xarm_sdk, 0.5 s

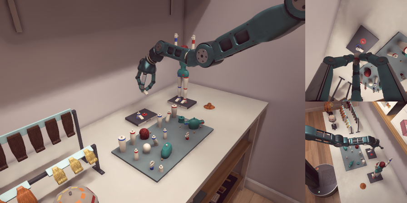R 729 -49 175, 15 17 -97, -99 -3 -16, 13, tips 0 -14 150, 15 8 152, -12 7 152. Base. Camera -10 674 596, 61 -66 -44, -74 -67 -2
arm.set_servo_cartesian([729.2, -48.5, 174.5, -170.6, 9.4, -86.5])
arm.set_gripper_position(77)
arm.move_thumb(0.0, -13.7, 150.3)
arm.move_index(14.5, 8.4, 151.7)
arm.move_middle(-12.4, 7.2, 151.5)
base.move(0.0, 0.0, 0.0)

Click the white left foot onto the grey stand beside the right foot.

arm.set_servo_cartesian([729.5, -48.6, 125.3, -170.5, 9.4, -86.6])
arm.set_gripper_position(0)
arm.move_thumb(1.0, 1.3, 142.3)
arm.move_index(-14.4, -6.6, 130.7)
arm.move_middle(14.6, -2.8, 133.5)
